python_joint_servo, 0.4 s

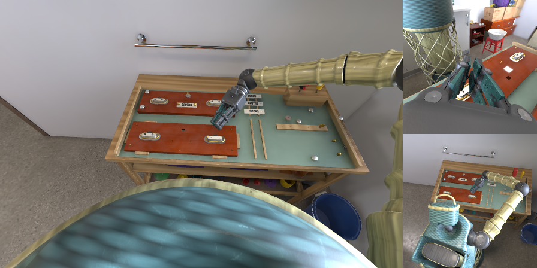R joints 99 24 55 93 -10 -78 -103, 569 51 135, -84 41 -36, 51 82 -26, 8. Torso joints 662. Base. Camera 120 15 699, 55 13 -82, 22 -97 0
arm.servo_j([1.725, 0.413, 0.966, 1.631, -0.182, -1.364, -1.794])
arm.gripper.move(0.008)
torso.move(0.662)
base.move(0.000, 0.000, 0.000)

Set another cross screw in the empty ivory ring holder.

arm.servo_j([1.624, 0.410, 1.043, 1.610, -0.204, -1.365, -2.005])
arm.gripper.move(0.000)
